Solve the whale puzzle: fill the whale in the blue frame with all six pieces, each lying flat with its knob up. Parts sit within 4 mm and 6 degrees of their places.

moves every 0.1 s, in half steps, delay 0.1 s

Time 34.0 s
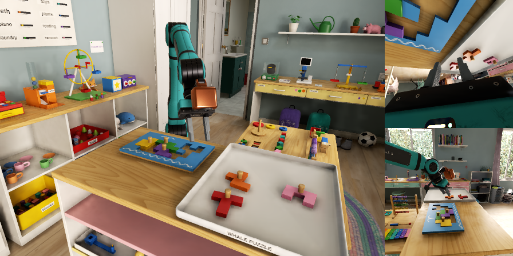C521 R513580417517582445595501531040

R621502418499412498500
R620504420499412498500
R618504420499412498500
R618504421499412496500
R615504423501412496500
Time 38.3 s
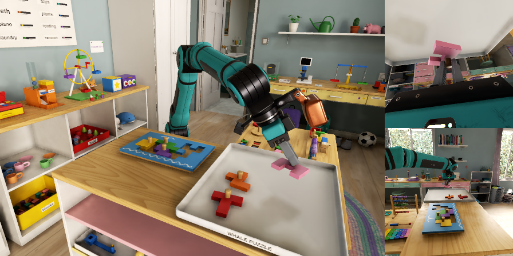C521 R569577386557580483530499595014

R435498546498584501500
R433500546500586502500
R433502548500586502500
R433502548500586502500
R432502550500586502500
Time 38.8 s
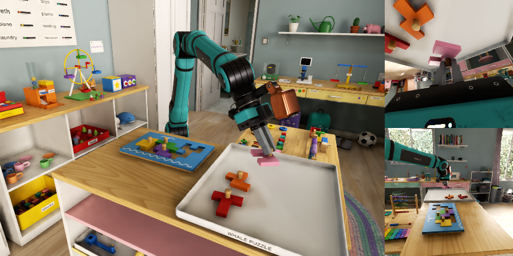C521 R556576394538581455577499564014

R432502550500586502500
R432502551500586502500
R432502553500586502500
R431502555500586502500
R429502555500586502500
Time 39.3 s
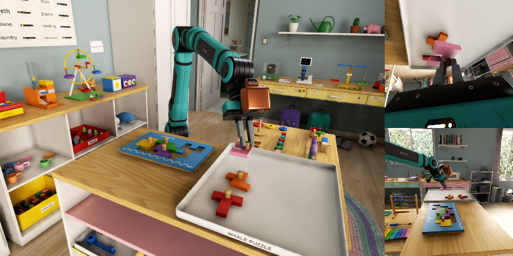C521 R542576404507581442599499511014

R431502557500586502500
R431502557500586502500
R430502559500586502500
R430502561501586502500
R431502564501586502500
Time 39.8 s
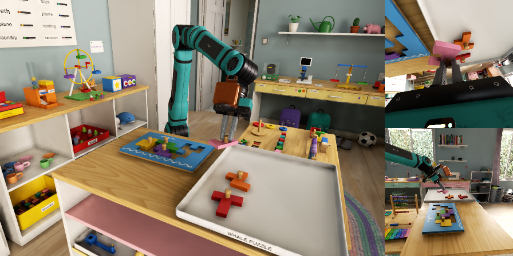C521 R528576415475581447589499455014

R433504564501588502500
R435504565501588502500
R435508566501588502500
R434518570501582502500
R430532576502572500500
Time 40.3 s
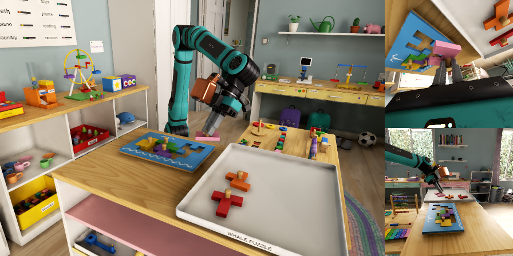C521 R514576427450581469550499414014

R438548567504556501500
R455562549
R475564527
R491552510501506502500
R499534504
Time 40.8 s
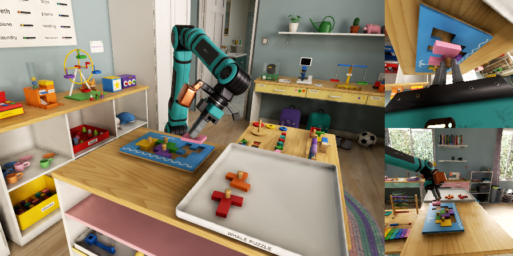C521 R503585438442581490517500402014

hold
hold
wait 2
R502502500
R502506500
R502512500
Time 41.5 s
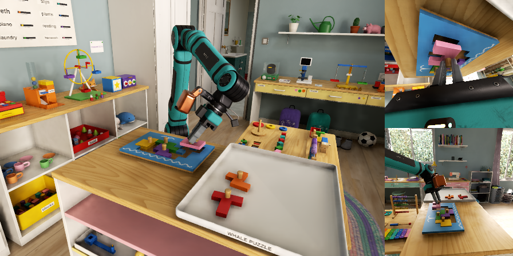C521 R502589439442581490516500401014

R502516500
R502516500
R502516500
R502516500
R502518500
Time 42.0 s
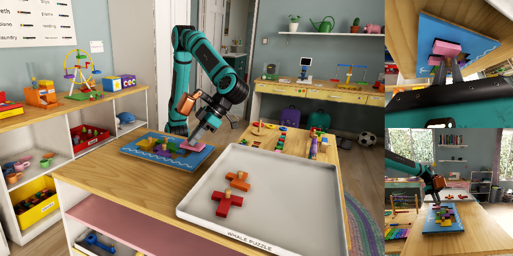C521 R502591439442581490516500401014

R502518500
R502518500
hold
hold
hold
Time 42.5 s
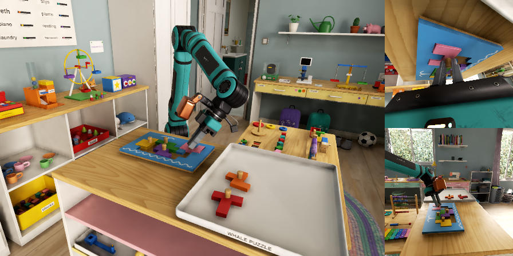C521 R502594439442581490516500401014

R502504500500500498526
hold
hold
hold
hold
hold
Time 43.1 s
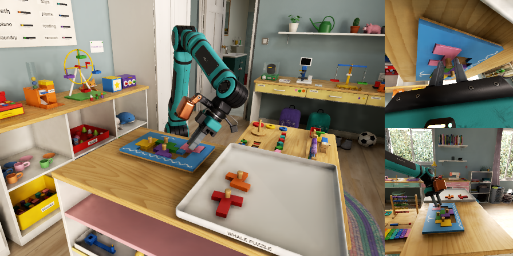C521 R502595439442581490516500401035

R502498500
R504486501
R510468500
R522446493500494502500
R537430482501486502500
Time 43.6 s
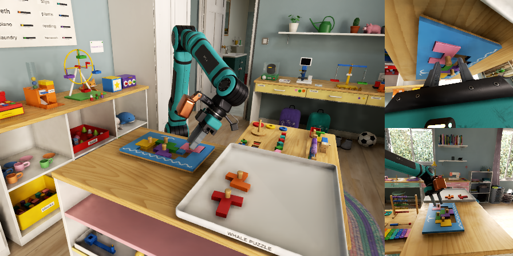C521 R503592439442581490516500401040

R554434464500474500500
R563450451500462500500
R570468441500454500500
R571480437500450500500
R574488433500450500500
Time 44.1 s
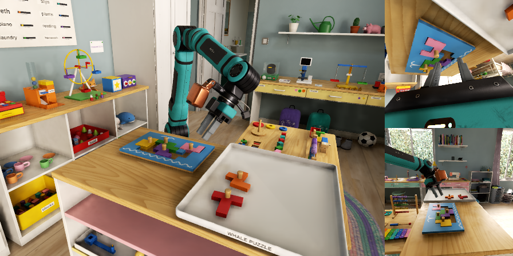C521 R513581431445581479536501407040

R574494433499450498500
R574500432499448498500
R576504432499448498500
R574506432500448500500
R574508432500450500500
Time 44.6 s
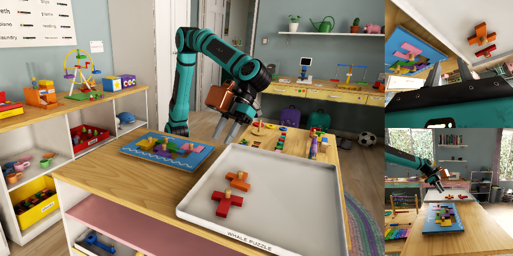C521 R527580418456581462566500425040

R568512432500452500500
R562518433499456498500
R550526438499468498500
R536530445499480498500
R522530458
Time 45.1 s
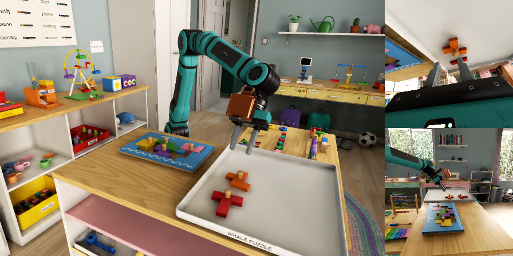C521 R539583405469582451585500447040

R510524474
R503514486500498500500
hold
hold
hold
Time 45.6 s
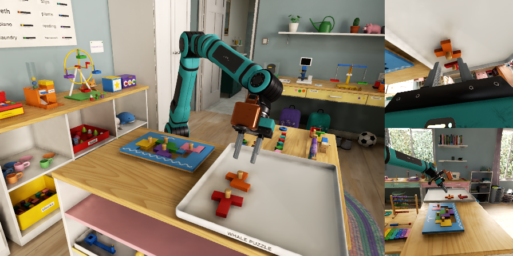C521 R541586400471582450586500449040

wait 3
R503500503
hold
hold
R498514493
R492530484
R488544474
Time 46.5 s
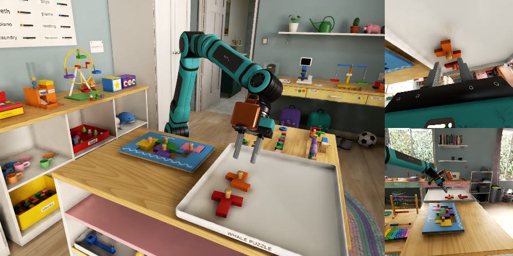C521 R541587400471582450586500449040

R486548472
R489542477
R492534482
R495522488
hold
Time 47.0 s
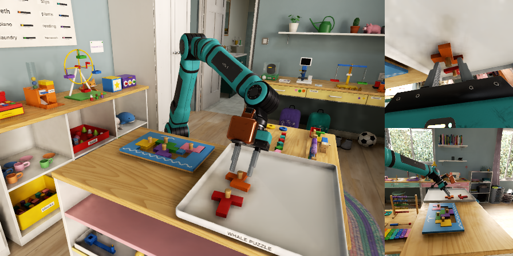C521 R538595395471582451586500449040

hold
hold
hold
R502500500500500500460
hold
hold
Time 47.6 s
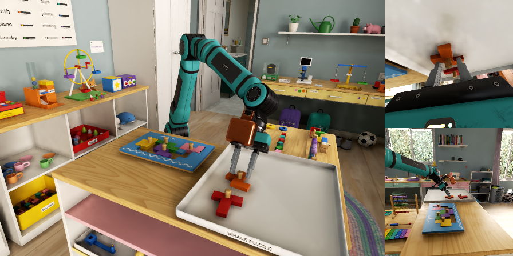C521 R538595395471582450586500449025

hold
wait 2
R504492501
R503474503
R499444504500496500500
R492412508500486500500
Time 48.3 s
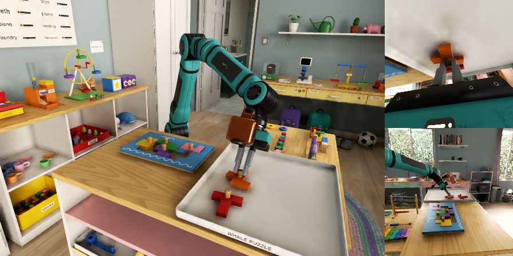C521 R538593395471582451586500449014

R475402519500470500500
R458416531498448500500
R444442544498430500500
R436466550498420500500
R433482554498418500500
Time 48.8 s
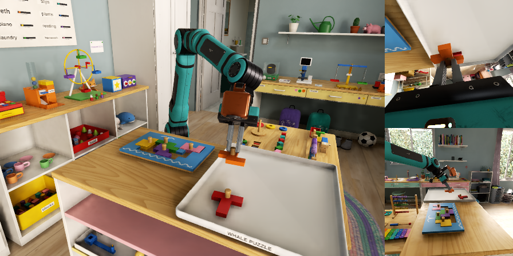C521 R531578400486582444597500476014

R433492554500420500500
R434498552500422500500
R436500552500422502500
R435500554500422502500
R434500558500420500500
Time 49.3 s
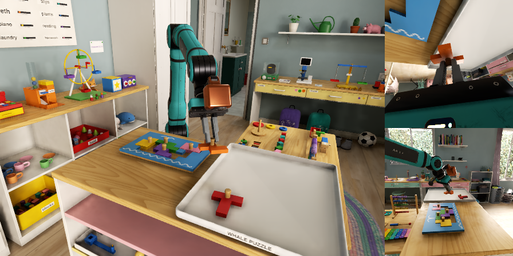C521 R517576410517582445596500529014

R432502562500418500500
R429504563500414500500
R426508567500412500500
R424520566500418500500
R424536566500428498500
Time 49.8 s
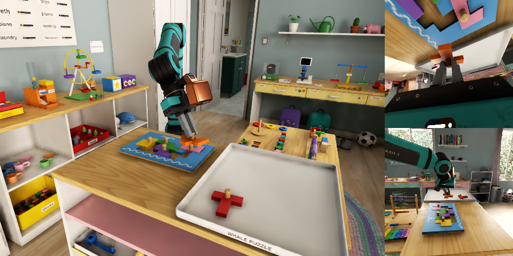C521 R503577422543582462566501575014

R438554553500448500500
R459566535502468500500
R481562518
R494550507
hold
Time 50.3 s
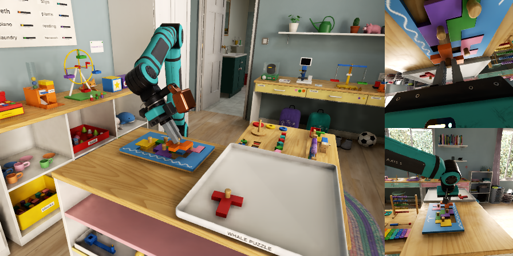C521 R493586430553582476542500591014

hold
R502506500
hold
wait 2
R502504500
R502508500
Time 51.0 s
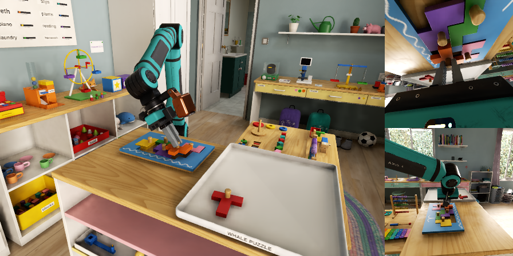C521 R493589430552582476541500591014

R502512500
R504516501
R504516501
R504518501
R502516500
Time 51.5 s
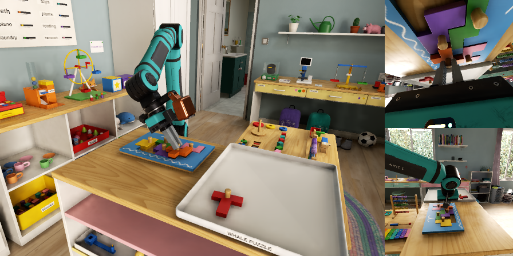C521 R493591430552582476541500591014

R502516500
R502516500
R502514500
hold
hold
